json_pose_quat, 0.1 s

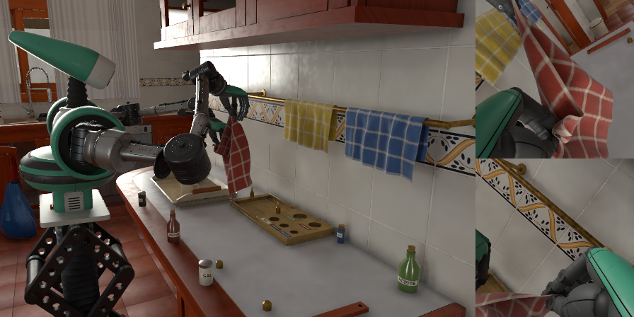R 491 -128 418, 29 20 -94, 88 32 34, 0, tips 14 49 123, 23 53 126, 4 52 126, -12 47 121, -28 49 109. L 504 11 271, 9 -25 -96, -32 91 -26, 0, tips 11 -53 119, 21 -57 126, 3 -58 126, -13 -50 122, -28 -53 109. Base. Camera -86 -1313 591, 43 87 -23, 90 -45 -1
{"right": {"position": [0.491, -0.128, 0.418], "rotation": [0.064, 0.560, 0.809, 0.166], "gripper": 0.000, "thumb": [0.014, 0.049, 0.123], "index": [0.023, 0.053, 0.126], "middle": [0.004, 0.052, 0.126], "ring": [-0.012, 0.047, 0.121], "little": [-0.028, 0.049, 0.109]}, "left": {"position": [0.504, 0.011, 0.271], "rotation": [0.023, -0.165, 0.977, -0.131], "gripper": 0.000, "thumb": [0.011, -0.053, 0.119], "index": [0.021, -0.057, 0.126], "middle": [0.003, -0.058, 0.126], "ring": [-0.013, -0.050, 0.122], "little": [-0.028, -0.053, 0.109]}, "base": [0.000, 0.000, 0.000]}

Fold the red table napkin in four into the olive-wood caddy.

{"right": {"thumb": [0.021, 0.083, 0.102], "index": [0.018, 0.028, 0.114], "middle": [0.005, 0.040, 0.119], "ring": [-0.012, 0.047, 0.122]}, "left": {"rotation": [0.023, -0.165, 0.977, -0.130], "gripper": 0.022, "thumb": [0.015, -0.022, 0.124], "index": [0.021, -0.073, 0.125], "middle": [0.004, -0.070, 0.125], "ring": [-0.013, -0.070, 0.122], "little": [-0.028, -0.075, 0.109]}}
